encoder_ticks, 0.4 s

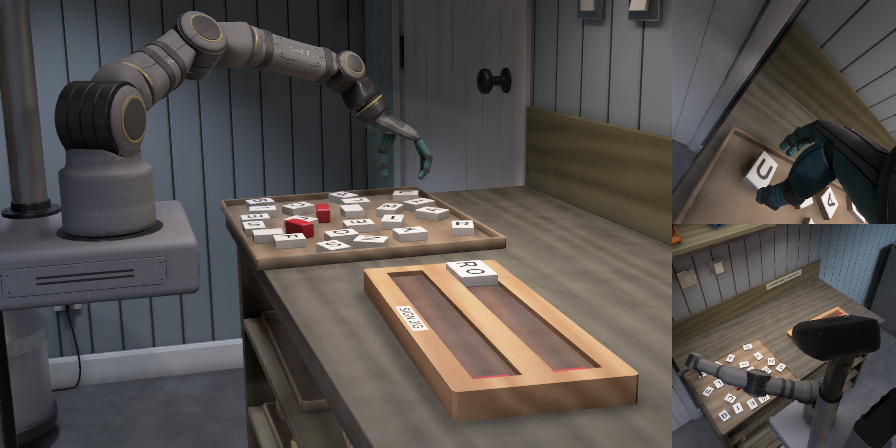R joints -58 65 -46 55 12 49 55, 592 303 58, 0 0 -100, 94 -33 0, 55, tips 13 6 104, 18 73 105, 3 73 105. Torso joints 519. Base. Camera 79 -1361 369, 22 95 -23, 97 -23 -3
1386,2789,1526,2673,2182,2600,2675,55,13,6,104,18,73,105,3,73,105,519,0,0,2048

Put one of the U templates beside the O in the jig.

1386,2807,1529,2674,2184,2585,2686,55,13,6,105,18,73,105,3,73,105,519,0,0,2048
